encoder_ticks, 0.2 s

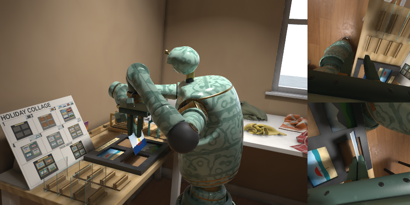R joints 104 -5 -79 87 -109 120 -20, 367 105 135, -41 4 -91, -88 26 41, 1. L joints 157 88 -102 133 -129 158 57, 325 371 236, 1 1 -100, 96 -29 0, 26. Torso joints 182. Base. Camera 151 1371 605, 11 -96 -24, -99 -12 6
3234,1995,1146,3037,807,3409,1820,1,3833,3052,892,3565,583,3840,2695,26,182,0,0,2048

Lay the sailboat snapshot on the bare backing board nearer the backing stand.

3196,1947,1132,2996,796,3372,1839,0,3833,3052,892,3565,585,3838,2697,26,182,0,0,2048
